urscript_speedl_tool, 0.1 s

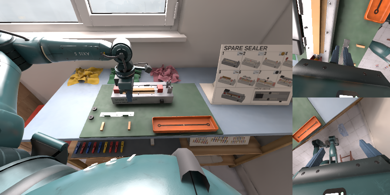R 419 133 106, -1 100 0, 95 1 -31, 110. L -74 335 336, 1 100 1, 2 1 -100, 14. Base. Head 18 45. Camera 438, 0 71 71, 100 0 0

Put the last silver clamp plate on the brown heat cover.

speedl(in_tool([0.000, 0.000, 0.000, 0.00, 0.00, 0.00]), a=5) # right
rq_move(0) # right
speedl(in_tool([-0.064, 0.089, 0.118, 0.00, 0.00, 0.00]), a=5) # left
rq_move(222) # left
set_base([0.000, 0.000, 0.00])
set_head([0.00, 0.00])
